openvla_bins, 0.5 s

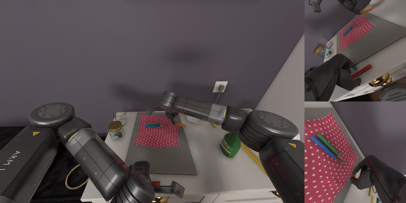R 126 121 612, 38 83 40, -2 -43 90, 1, tips 15 35 124, 16 58 125, 6 44 66, -10 41 59, -21 40 54. L -28 318 397, 1 87 49, 5 49 -87, 15, tips 15 -26 124, 15 -68 125, 6 -44 74, -10 -41 66, -22 -39 59. Base. Camera 706, 0 -85 -52

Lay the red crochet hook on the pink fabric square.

43 113 154 119 128 144 0 129 132 127 128 124 127 128 128 126 128 129 126 128 129 126 127 128 128 128 128 128 40 128 128 128 127 128 128 128 128 128 128 128 128 128 128 128 128 128 128
